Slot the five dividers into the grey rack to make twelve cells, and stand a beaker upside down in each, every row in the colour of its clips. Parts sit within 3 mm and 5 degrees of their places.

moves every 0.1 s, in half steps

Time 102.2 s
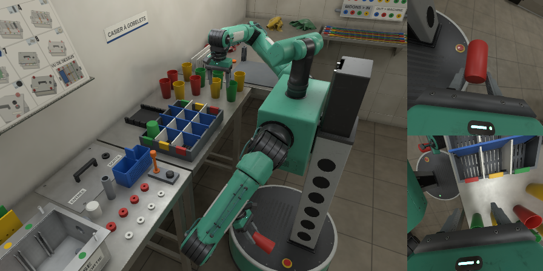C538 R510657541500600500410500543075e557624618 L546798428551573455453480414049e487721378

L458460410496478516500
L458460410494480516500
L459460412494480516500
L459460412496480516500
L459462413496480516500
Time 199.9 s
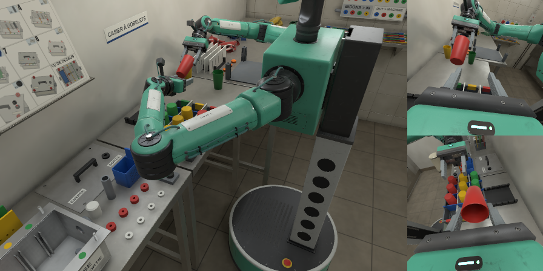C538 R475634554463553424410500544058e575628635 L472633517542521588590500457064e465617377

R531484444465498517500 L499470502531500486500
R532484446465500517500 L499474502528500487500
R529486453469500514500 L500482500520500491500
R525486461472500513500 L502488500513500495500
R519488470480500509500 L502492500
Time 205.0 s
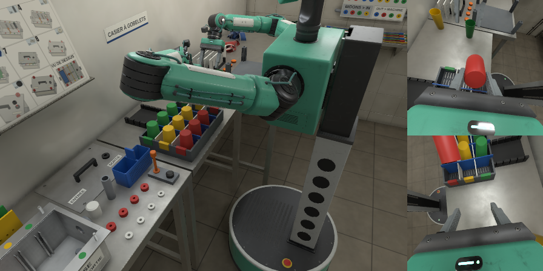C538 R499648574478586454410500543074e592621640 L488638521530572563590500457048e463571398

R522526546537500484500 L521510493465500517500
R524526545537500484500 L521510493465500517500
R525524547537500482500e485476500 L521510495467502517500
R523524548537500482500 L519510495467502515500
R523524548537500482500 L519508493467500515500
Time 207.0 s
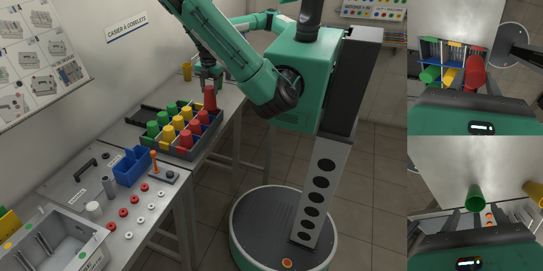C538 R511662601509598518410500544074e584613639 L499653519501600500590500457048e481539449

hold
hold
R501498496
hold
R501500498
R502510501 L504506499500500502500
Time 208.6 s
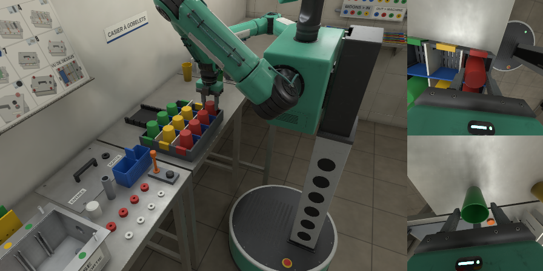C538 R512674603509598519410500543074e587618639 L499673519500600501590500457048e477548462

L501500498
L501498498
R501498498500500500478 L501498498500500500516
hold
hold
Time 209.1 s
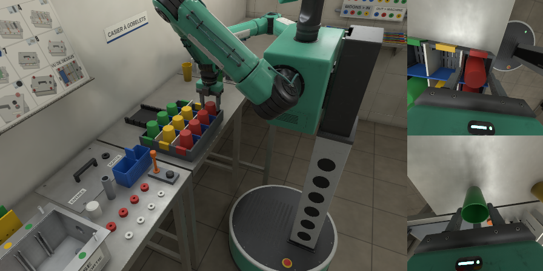C538 R512674603509598519410500543059e587618639 L499673519500600501590500457064e477548462

R501498496
hold
hold
R501490498500500500490 L501492496
R500478498 L501482496
R500456498 L499460496
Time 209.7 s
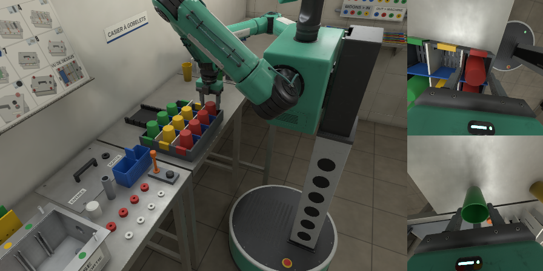C538 R512671603509598519410500544058e587618639 L499671519500600501590500457064e477547460

R501428498 L499436496504500499500
R501406496e494458501 L495432497511500495500
R499394494499500502500e498428499 L487450497522500490500
R494402483493500504500e501418498 L481468499531500486500
R485422465482500509500e501448498 L479476499535500483500
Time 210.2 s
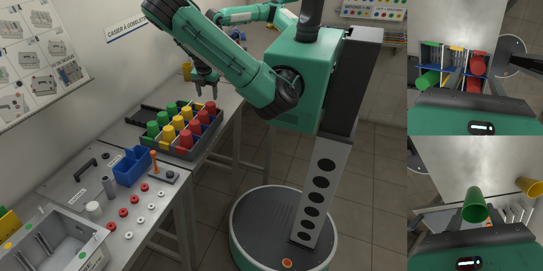C538 R511647601506599515410499543058e587603639 L496657519508598519590501457064e473546440

R479450450471500514500e500484498 L479476499535500483500
R478476446467500515500e502508501 L480476501535500483500
R477490444465500515500e505518503 L482474503533500483500
R477492442465500517500e505524503 L482474501533500483500
R477490442465500517500e500532502 L481474499535500483500
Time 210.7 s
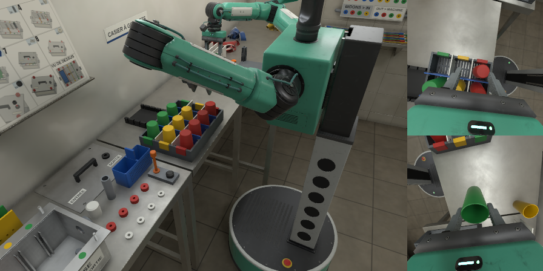C538 R505642588493599487410500543058e588604640 L490652519521587545590500457064e464561413

R477488442465500517500 L481472499535500485500
R477490442465500517500 L479472499535500485500
R477490444465500517500 L481472499533500483500
R477488444463500516500 L479472499533500483500
R477486444465500515500 L479470499535500483500
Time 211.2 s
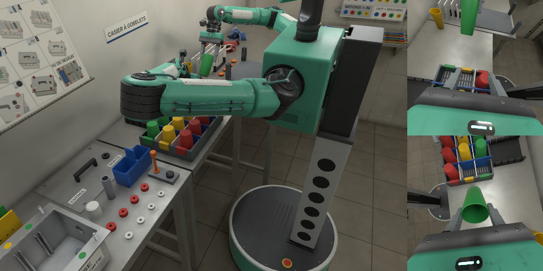C538 R497639572478586453410500543058e589612640 L484644519534562571590500457064e460584392

R477486444465500517500 L479470497535500483500
R477486444465500517500 L481470497535500485500
R480486445465500517500 L481468497535500485500
R480486445465500517500e500534498 L479468497535500483500
R478484446465500517500 L478468495535500483500
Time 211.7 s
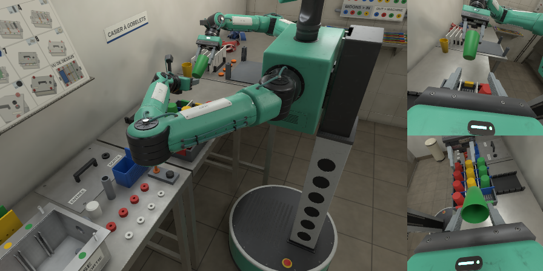C538 R491636557466562430410500543058e589621639 L478636518541531586590500457064e463608379

R478484448465500517500 L478468495535500483500
R478482448465500517500 L478470495533500485500
R481482449463500516500 L480472495529500486500
R481484451465500515500 L486476495524500490500
R485486456471500514500 L491484498516500492500
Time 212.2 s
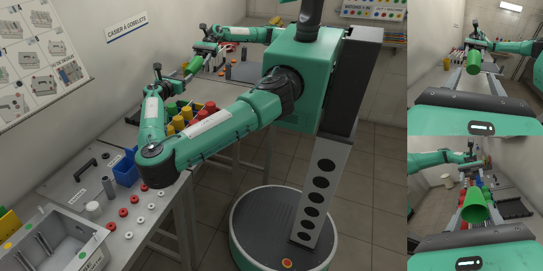C538 R485632544459532414410500543058e586634637 L472629517543503590590500457064e466624376

R489488466478500512500 L498492499509500496500e500510500
R493490479484502508500
R497494488491500504500 L502496500
hold
hold
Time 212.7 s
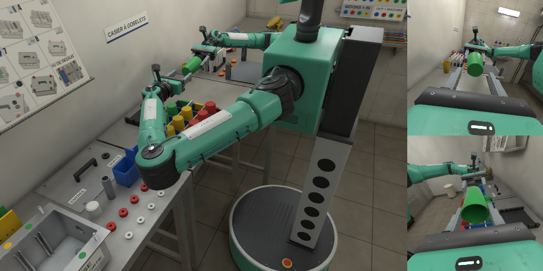C538 R483630539458521412410500543058e583641634 L471628517543500590590500457064e466625376

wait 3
R504498501 L507500502
hold
R504498501
hold
hold
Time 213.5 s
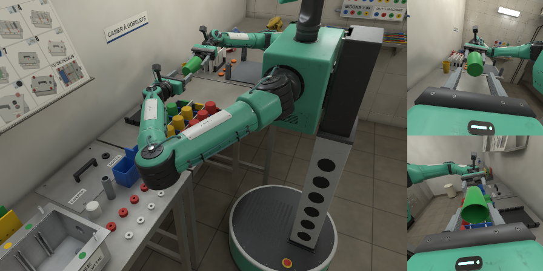C538 R483630540458521412410500543058e584641634 L472629517543500590590500457064e466625376

L509500510500498500500
L514502523
L522504538500498500500
L524502545
L523500542
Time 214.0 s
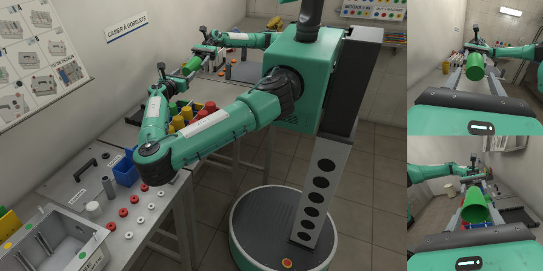C538 R483630540458521412410500543058e584641634 L476629524542500591591500458064e463627382

L516498531
L510498516
hold
hold
L501498498500500500476
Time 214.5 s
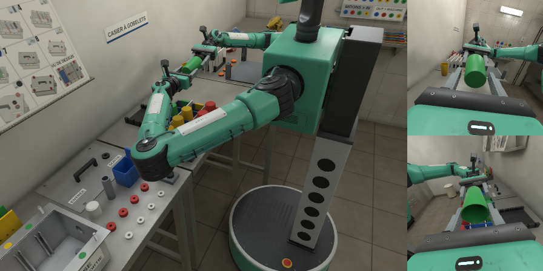C538 R483630540458521412410500543058e584641634 L478629529542500591591500458064e461628386

hold
hold
hold
R502498500500500500516
hold
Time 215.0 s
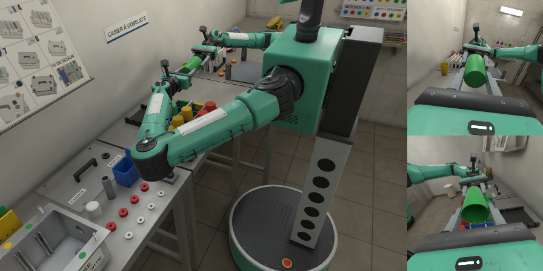C538 R483630540458521412410500543072e584641634 L478629529542500591591500458048e461628386

hold
hold
R504498501 L503498497
R508496508 L499498488
R512494522 L493500479
R512498540506500499500 L487502474491500504500
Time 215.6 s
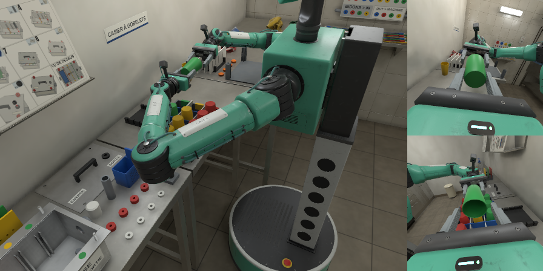C538 R485630543458522412410500543074e586641635 L476630526542501591591500458048e462628384

R511504557513500495500 L483506475482500509500
R500514564522500490500e512460514 L487510491472500513500
R489524563529500486500 L492514508469500516500
R483530562533500483500e491474506 L494514516467502517500e480410534
R483530564535500483500e478462504 L493514514465500517500
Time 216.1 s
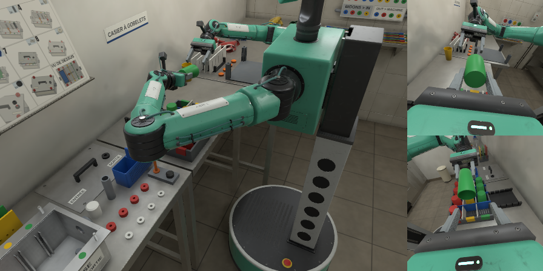C538 R482636560462546420410500543074e588632637 L473633526541529586590500457048e460610385

R485530564535500485500e474454503 L495512512465500517500
R485526564535500485500e476458502 L495512512465500517500
R485528564533500483500e473464499 L495514512465500517500
R486528566535500485500e468468496 L493514512465500515500
R486528566535500485500e467474494 L492512510465500515500
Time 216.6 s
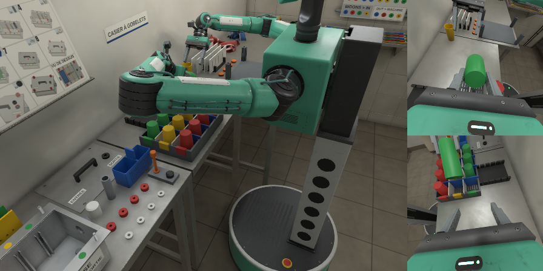C538 R478643576470571437410500543074e582622638 L471637529534558574590500457048e458585397

R485526564535500485500e465472492 L492510508465500517500
R485526564535500485500 L494510510465500517500
R486526566533500485500 L494510510467500517500
R486524568533500483500 L492510508467500517500
R486524568535500483500 L492510508465500517500
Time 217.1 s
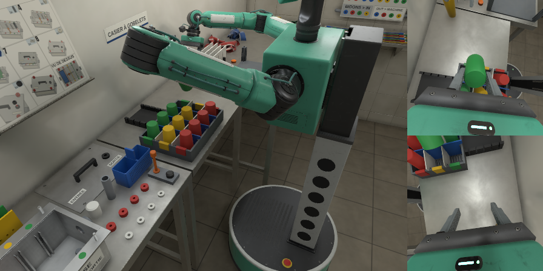C538 R474651596484592465410501543074e573615636 L468641532522585548591500458048e461565415

R486524566535500485500 L492508508465500517500
R486524566535500485500 L494508508467502517500
R486522566535500485500 L493508506467502515500
R486520566533500485500 L491508506465500515500e519474582
R486520568533500485500 L491506506465500517500e514488579
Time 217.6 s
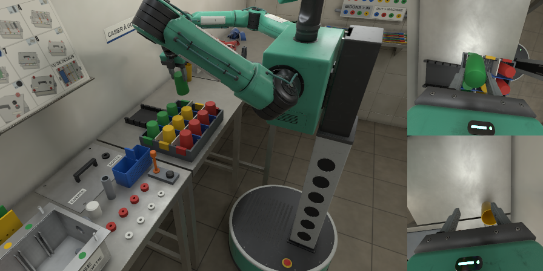C538 R470658615498600495410501543074e564610632 L465643534509598518590500457048e467553437

R488520565533500485500 L491508506467500517500e512496578
R487516555532500488500 L493526504474500513500e502512565
R489512546526500489500 L496544501482500509500e489530552
R493508531519500493500 L500544498489500505500e486532535
R496502516512500497500 L500530498497500503500
